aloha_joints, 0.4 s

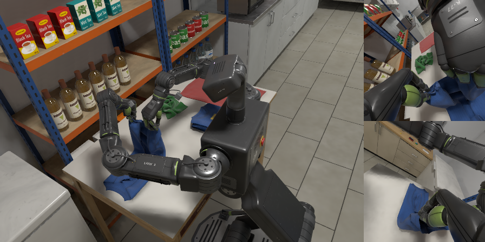R joints 93 34 -73 114 92 -69 12, 396 -3 1038, 0 0 -100, 34 94 0, 0, tips 12 42 124, 21 45 124, 4 52 126, -13 47 122, -27 49 109. L joints 91 17 -71 70 104 -76 -34, 536 -17 1040, 2 -1 -100, -8 100 -1, 0, tips 16 -38 125, 22 -52 126, 2 -49 126, -13 -47 121, -27 -49 109. Torso joints 374. Base. Camera -228 754 1872, 41 -65 -64, -88 -46 -10
[1.595, 0.305, -1.246, 1.218, 1.820, -1.329, -0.587, 0.00, 0.016, -0.038, 0.125, 0.022, -0.052, 0.126, 0.002, -0.049, 0.126, -0.013, -0.047, 0.121, -0.027, -0.049, 0.109, 1.619, 0.595, -1.276, 1.995, 1.609, -1.212, 0.213, 0.00, 0.012, 0.042, 0.124, 0.021, 0.045, 0.124, 0.004, 0.052, 0.126, -0.013, 0.047, 0.122, -0.027, 0.049, 0.109, 0.374, 0.000, 0.000, 0.000]

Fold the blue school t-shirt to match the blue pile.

[1.582, 0.385, -1.198, 1.170, 1.884, -1.443, -0.765, 0.00, 0.019, -0.076, 0.105, 0.018, -0.030, 0.116, 0.005, -0.038, 0.120, -0.013, -0.047, 0.121, -0.028, -0.050, 0.109, 1.661, 0.422, -1.320, 1.884, 1.572, -1.192, 0.262, 0.00, 0.019, 0.077, 0.105, 0.019, 0.029, 0.115, 0.005, 0.041, 0.119, -0.012, 0.047, 0.121, -0.027, 0.049, 0.109, 0.374, 0.000, 0.000, 0.000]
